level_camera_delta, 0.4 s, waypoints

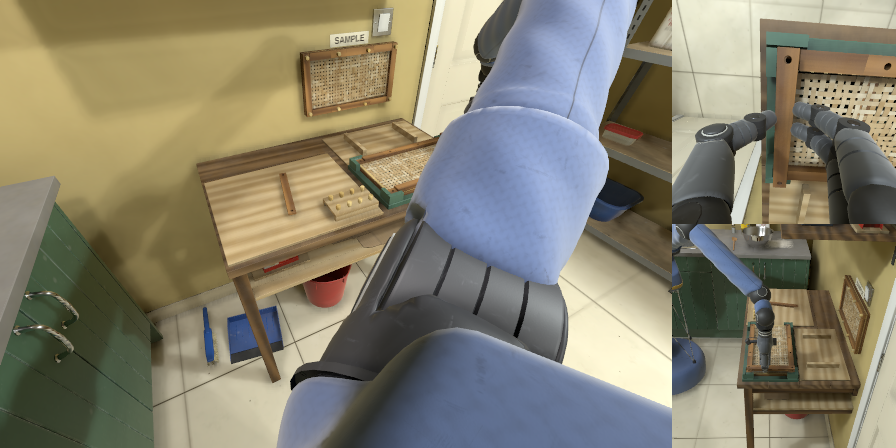R 474 506 977, 0 100 0, -89 0 -45, 19, tips 0 -21 176, 15 20 178, -15 20 178. Base. Head -63 42. Camera 582, 0 67 74, 100 0 0

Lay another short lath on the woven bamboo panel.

R499503499500500500485t500513495i500489496m500489496 B500500500
